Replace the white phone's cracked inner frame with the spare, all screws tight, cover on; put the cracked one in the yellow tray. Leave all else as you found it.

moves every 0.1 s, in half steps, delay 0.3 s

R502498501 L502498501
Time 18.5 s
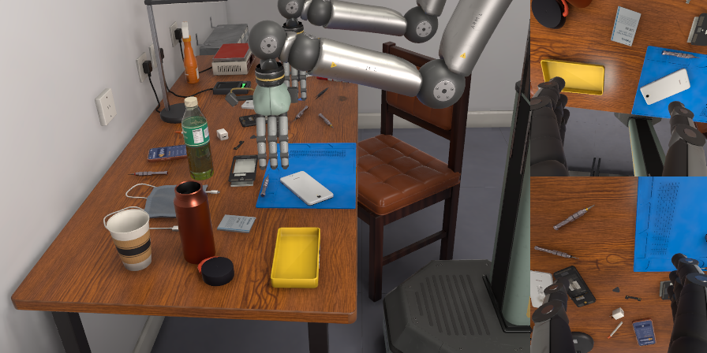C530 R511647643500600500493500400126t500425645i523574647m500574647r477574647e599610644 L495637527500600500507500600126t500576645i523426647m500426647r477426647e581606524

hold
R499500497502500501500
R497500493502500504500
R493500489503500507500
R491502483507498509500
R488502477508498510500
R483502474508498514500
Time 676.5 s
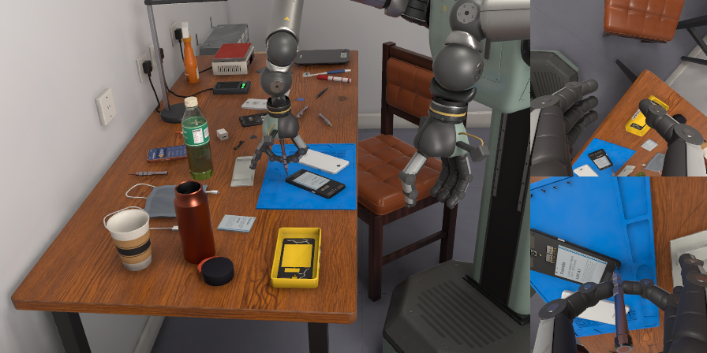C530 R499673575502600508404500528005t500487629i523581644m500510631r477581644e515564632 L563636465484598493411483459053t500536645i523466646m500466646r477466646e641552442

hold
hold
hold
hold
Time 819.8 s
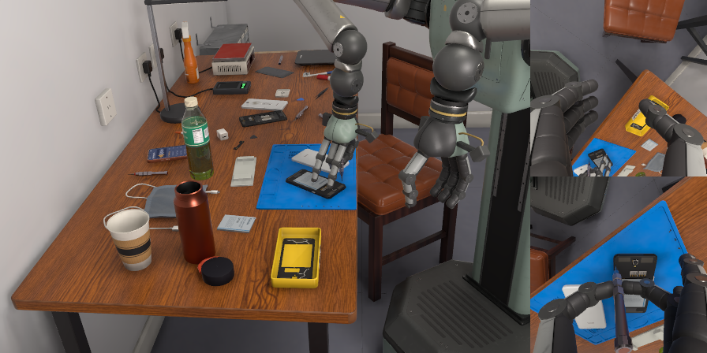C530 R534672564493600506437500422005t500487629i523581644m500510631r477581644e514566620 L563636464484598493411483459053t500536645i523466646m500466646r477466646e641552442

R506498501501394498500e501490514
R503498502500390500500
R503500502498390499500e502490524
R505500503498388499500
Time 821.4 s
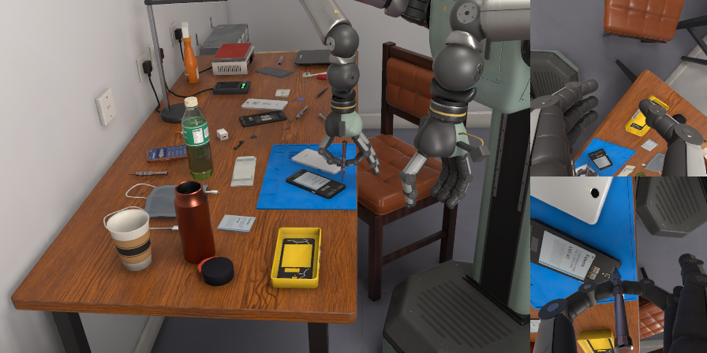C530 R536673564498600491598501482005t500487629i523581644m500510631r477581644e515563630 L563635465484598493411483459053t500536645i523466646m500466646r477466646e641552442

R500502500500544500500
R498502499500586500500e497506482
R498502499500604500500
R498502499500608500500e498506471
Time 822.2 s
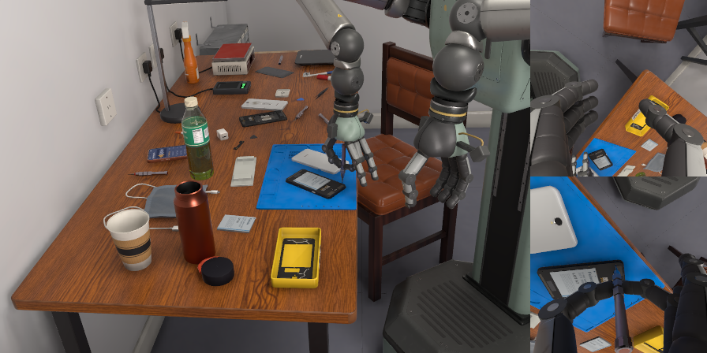C530 R535674564492600495555500416005t500487629i523581644m500510631r477581644e514565624 L563636464484598493411483459053t500536645i523466646m500466646r477466646e641552442

R498502503500608500500
R498502503500600500500e499510486
R498502503500564500500
hold
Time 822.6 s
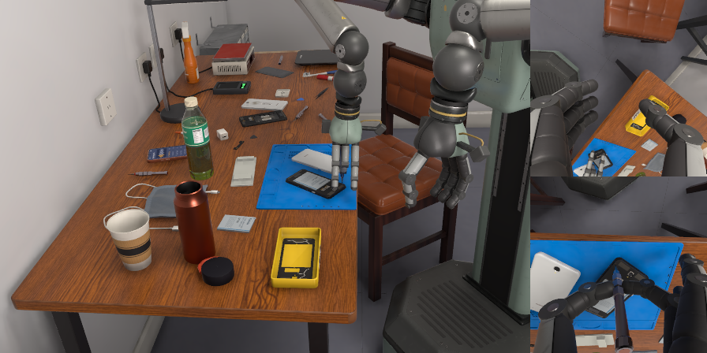C530 R535674564491600503468500405005t500487629i523581644m500510631r477581644e514567620 L563636464484598493411483459053t500536645i523466646m500466646r477466646e641552442

hold
hold
R501494503
R501486503
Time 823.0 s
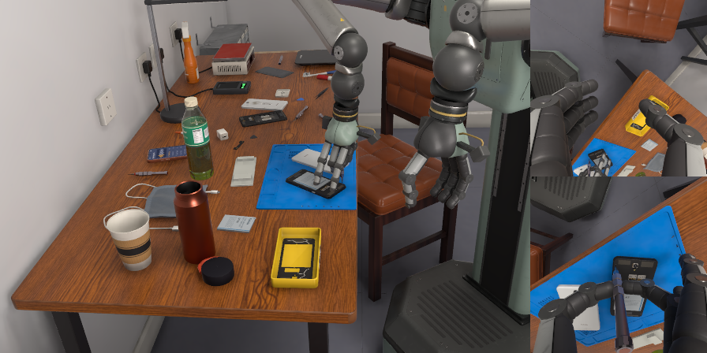C530 R534674564492600505443500418005t500487629i523581644m500510631r477581644e514567619 L563636464484598493411483459053t500536645i523466646m500466646r477466646e641552442

R501488503
hold
hold
hold
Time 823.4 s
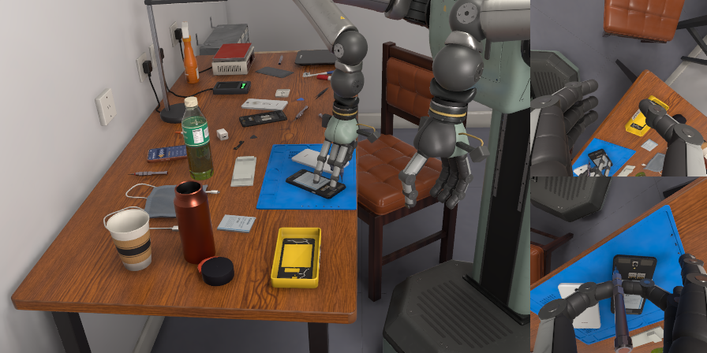C530 R534672564492600505443500418005t500487629i523581644m500510631r477581644e514566620 L563636464484598493411483459053t500536645i523466646m500466646r477466646e641552442

R481492489496460495500
R462488478491420488500
R455490478487406487500e499498548
R457494479484404488500e500500544
R458496480480404490500e499504541
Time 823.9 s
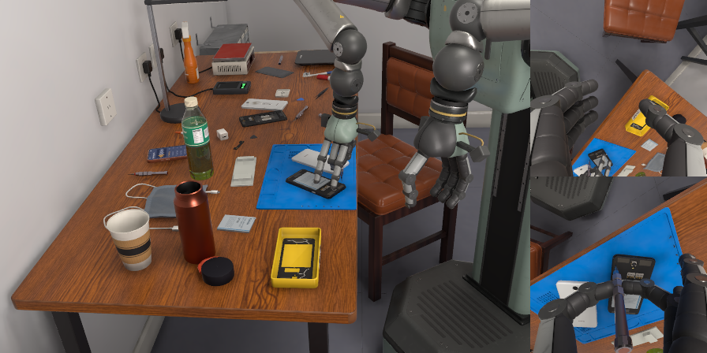C530 R531671562494600502461499408005t500487629i523581644m500510631r477581644e514566624 L563636464484598493411483458053t500536645i523466646m500466646r477466646e641552442

R461496479477404491500e498506534
R462498482474404494500e500508528
R462500482471406494500e499510521
R463502485467408497500e499510509
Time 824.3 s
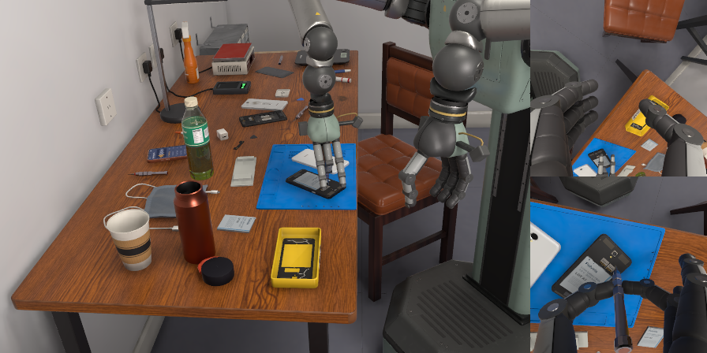C530 R522670557506599489530488405005t500487629i523581644m500510631r477581644e514566633 L563635465484598493411483459053t500536645i523466646m500466646r477466646e641552442

R466502487466408498500
R465504489462406501500e494520494
R467506490461410500500e492528486
R470508492460412502500e491532480
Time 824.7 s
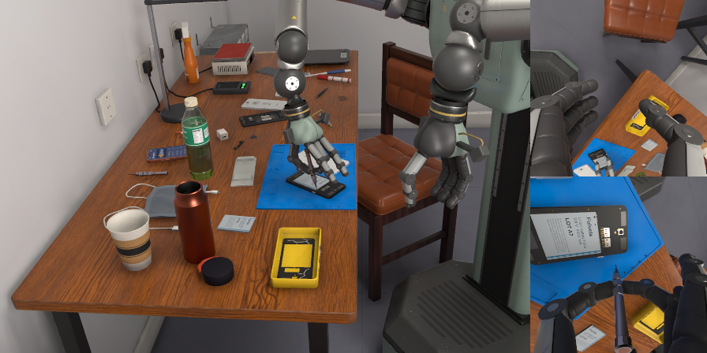C530 R514671553522595477582469452005t500487629i523581644m500510631r477581644e514568636 L563635465484598493411483459053t500536645i523466646m500466646r477466646e641552442

R472508493456412504500e492530470
R474510494452414506500e494532464
R475512495449414507500e494530455
R479516497447418508500e495526453
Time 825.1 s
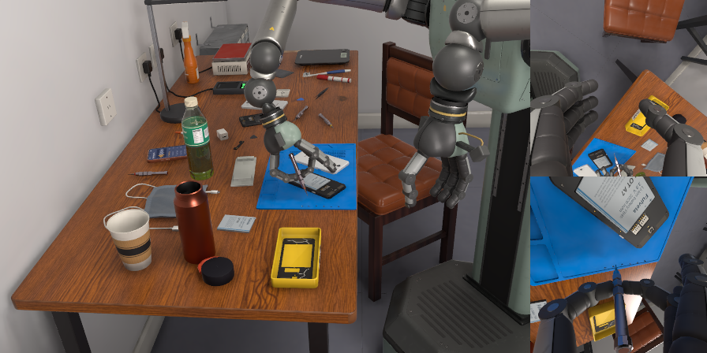C530 R506672550542586471589468532005t500487629i523581644m500510631r477581644e512574632 L563636465484598493411483459053t500536645i523466646m500466646r477466646e641552442

R484518500449424507500e497528450
R492512502466452506500e502522466
hold
hold
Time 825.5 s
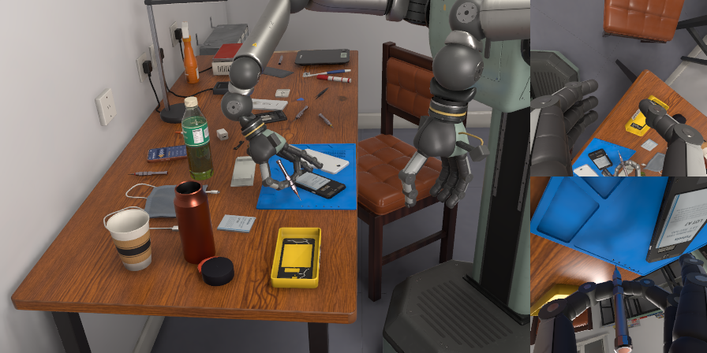C530 R502676549556577470553495585005t500487629i523581644m500510631r477581644e511580623 L563636465484598493411483459053t500536645i523466646m500466646r477466646e641552442

R503498502
R502500501
R502504501502500501500
R502506501
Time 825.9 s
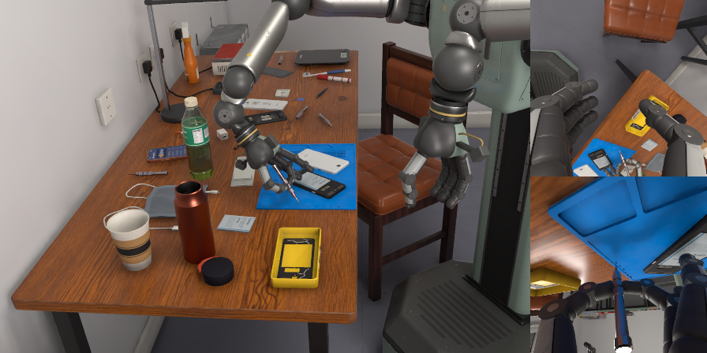C530 R501676549557576470546500589005t500487629i523581644m500510631r477581644e511580622 L563635465484598493411483459053t500536645i523466646m500466646r477466646e641552442

R504506500
hold
R503500502500498500500
hold
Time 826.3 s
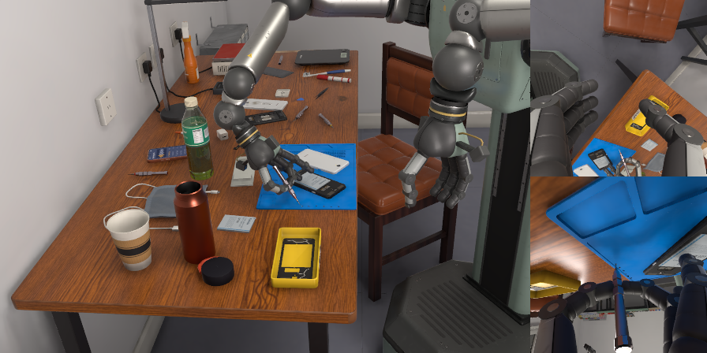C530 R501677549557576470546500589005t500487629i523581644m500510631r477581644e511581621 L563636464484598493411483458053t500536645i523466646m500466646r477466646e641552442

hold
hold
hold
R503496499
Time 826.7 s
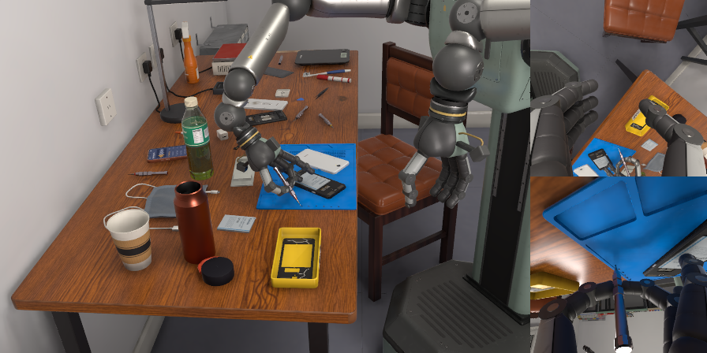C530 R502678549557576471546500589005t500487629i523581644m500510631r477581644e511581621 L563636465484598493411483459053t500536645i523466646m500466646r477466646e641552442

hold
R502496501
R502494501
R503490502
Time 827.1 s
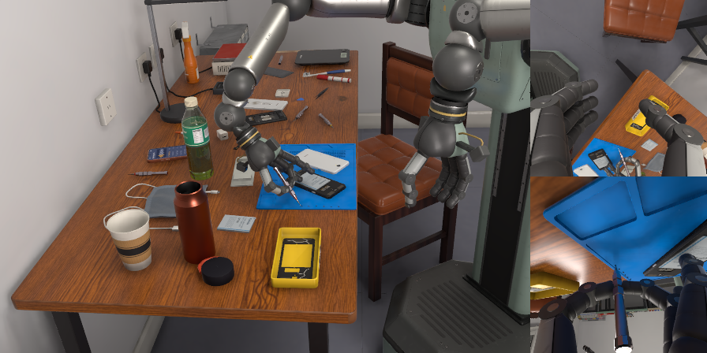C530 R502678549557576471546500589005t500487629i523581644m500510631r477581644e511581621 L563636465484598493411483459053t500536645i523466646m500466646r477466646e641552442

R504488500501500505500
R515480495515500530500e504466505
R530472488531500558500e512434495
R537470485536500573500e520420466
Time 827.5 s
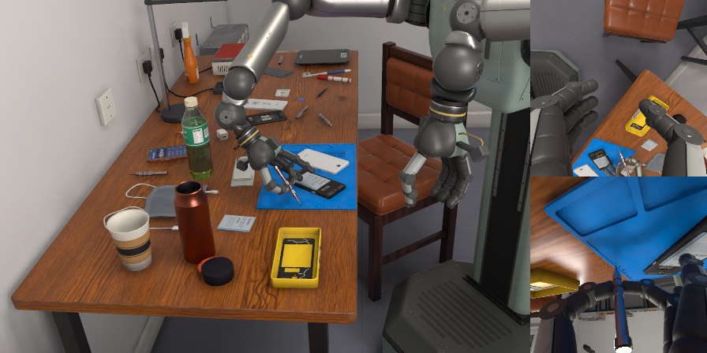C530 R502676549557577471546500589005t500487629i523581644m500510631r477581644e511579621 L563636465484598493411483459053t500536645i523466646m500466646r477466646e641552442

R534478485534500569500e526428436
R520488491519500542500
R505496499508500514500
hold
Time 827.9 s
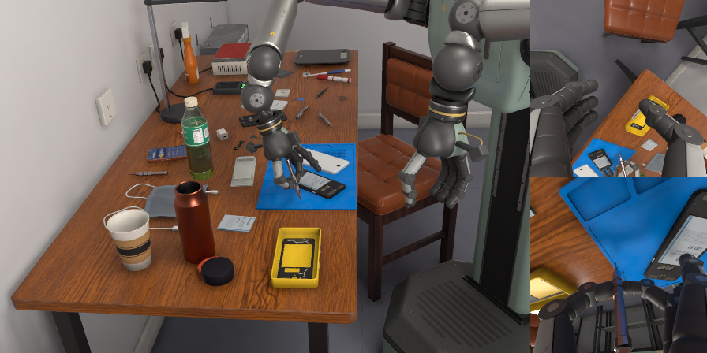C530 R508671546514599492546500589005t500487629i523581644m500510631r477581644e515564616 L563635465484598493411483459053t500536645i523466646m500466646r477466646e641552442

hold
hold
hold
R511496504500452500500e503496490
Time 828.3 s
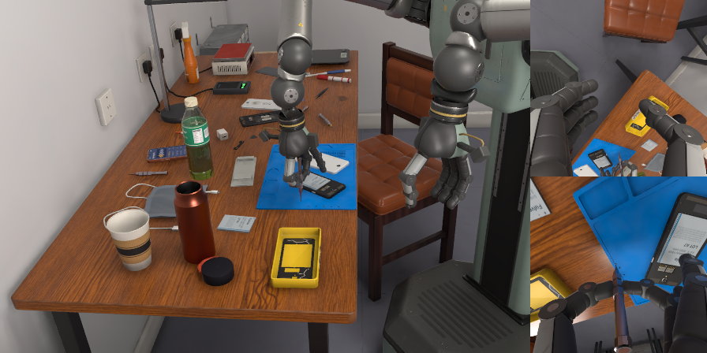C530 R508671546508600496546500589005t500487629i523581644m500510631r477581644e516562613 L562636465484599493411483459053t500536645i523466646m500466646r477466646e641552442

R519492511500406500500e507490483
R522490513501388498500e508488482
R525490513501386498500e508490479
R525492513501386498500e512482477
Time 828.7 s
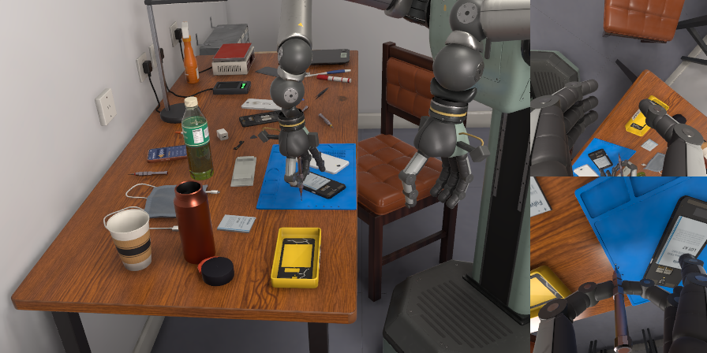C530 R510671546509600498524500597005t500487629i523581644m500510631r477581644e517561612 L563636464484598493411483458053t500536645i523466646m500466646r477466646e641552442

R525494513498388499500e510486483
R536502514498388499500e510486483
R544512519501388498500e513482478
R539514516501388498500
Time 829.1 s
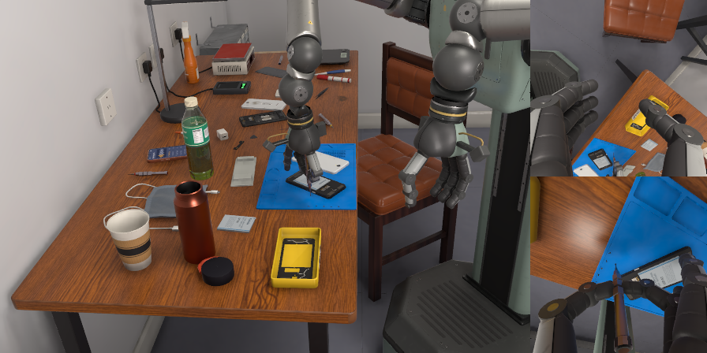C530 R515669549507600506443499582005t500487629i523581644m500510631r477581644e519558608 L563636464484598493411483459053t500536645i523466646m500466646r477466646e641552442

R531512511501394498500
R515506506500434500500
R505502503
R501500503
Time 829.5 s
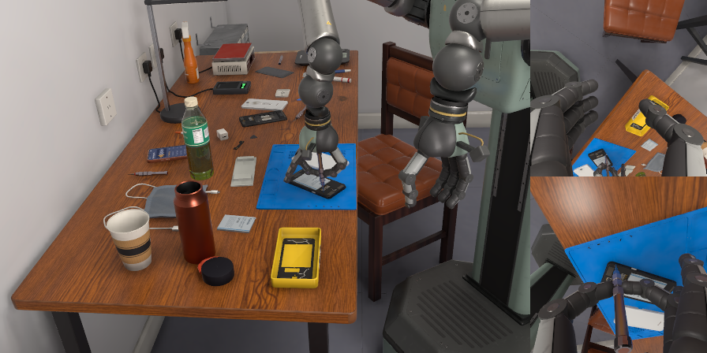C530 R523672551501599510401500512005t500487629i523581644m500510631r477581644e522553603 L563636464484598493411483459053t500536645i523466646m500466646r477466646e641552442

hold
R501498503500500500500
hold
hold
